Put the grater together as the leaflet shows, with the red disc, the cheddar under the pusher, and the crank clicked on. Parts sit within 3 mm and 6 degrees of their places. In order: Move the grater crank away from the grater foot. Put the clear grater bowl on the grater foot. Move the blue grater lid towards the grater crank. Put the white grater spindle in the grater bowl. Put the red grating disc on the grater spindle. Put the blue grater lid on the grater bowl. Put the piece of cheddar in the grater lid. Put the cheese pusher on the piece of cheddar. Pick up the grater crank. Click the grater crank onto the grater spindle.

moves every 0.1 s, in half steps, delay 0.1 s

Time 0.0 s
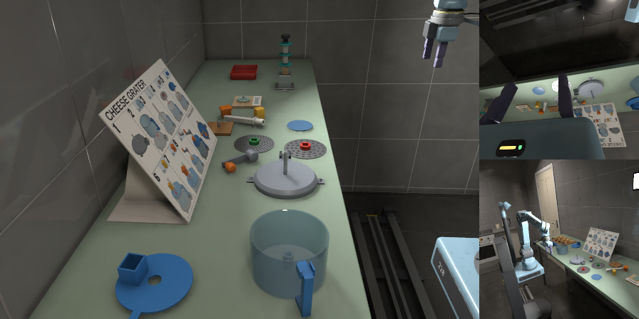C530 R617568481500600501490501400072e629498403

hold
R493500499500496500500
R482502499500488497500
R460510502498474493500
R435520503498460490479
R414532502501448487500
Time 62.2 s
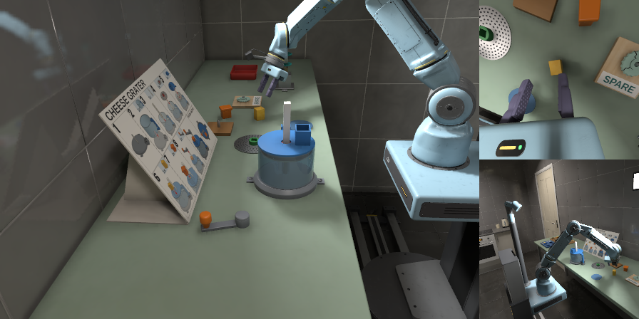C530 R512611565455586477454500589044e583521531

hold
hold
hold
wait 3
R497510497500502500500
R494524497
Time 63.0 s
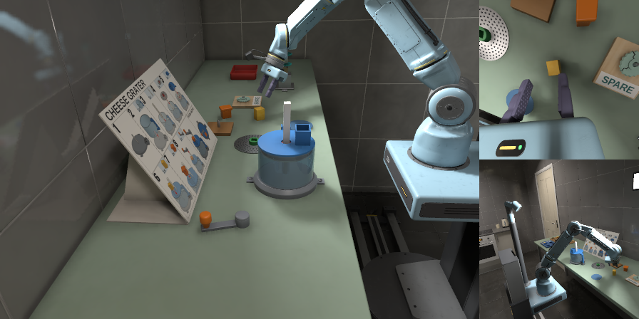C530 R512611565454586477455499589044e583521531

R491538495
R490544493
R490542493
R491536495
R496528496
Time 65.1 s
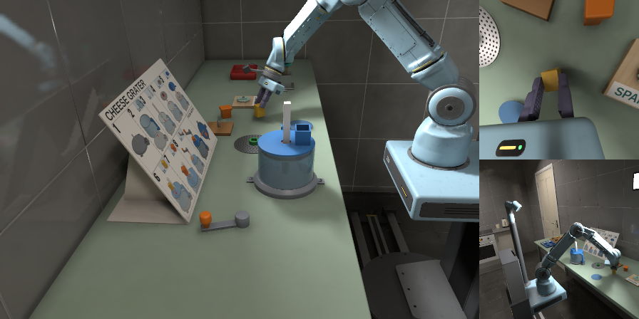C530 R509617560455586476452500588024e581522529

R514410426499482499500
R515402416499480499500
R515406416500478500500
R515408416500476500500
R516408414500476500500
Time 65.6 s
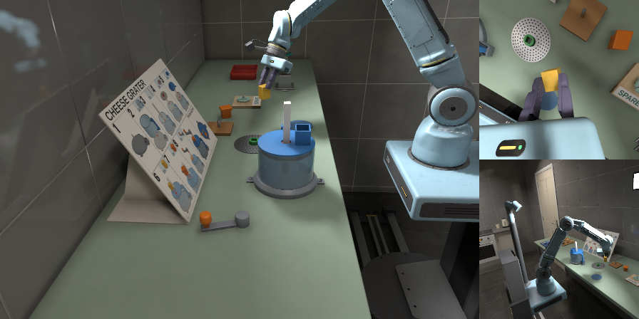C530 R513593539460586468437499578024e594508515

R515408410500476500500
R516412409499476499500
R516416406499476499500
R516416403500474500500
R518420400500474500500
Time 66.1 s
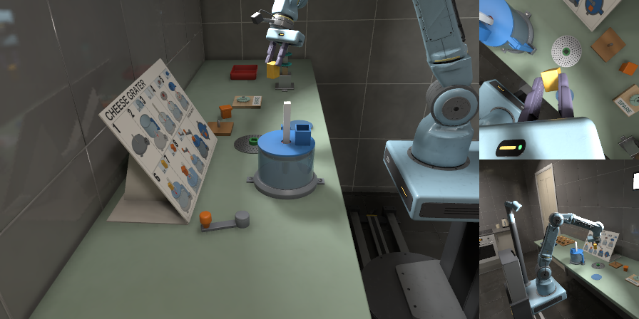C530 R518569514469586460421500562024e608501505

R518426400499474499500
R518430394500472500500
R519438390500470500500
R521452386500468500500
R520470383499468499500
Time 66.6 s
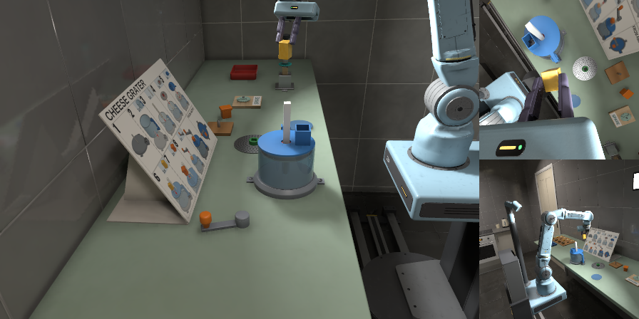C530 R524550486480587454408500539024e615499498

R520502383499470499500
R519540393500472500500
R516578417499478501500
R510602444497484500500
R506612467499490499500
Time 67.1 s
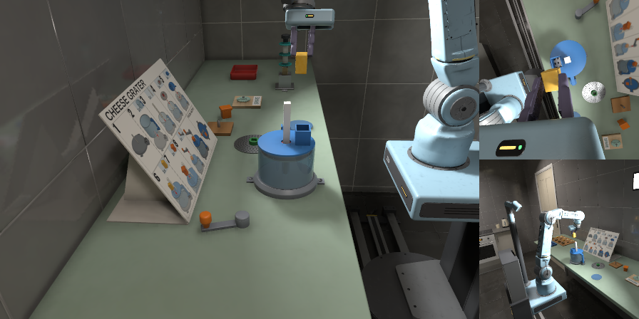C530 R530560459492586450401500515024e612499494

R502608483
R504582493500498500500
R501550499
R500522500
hold
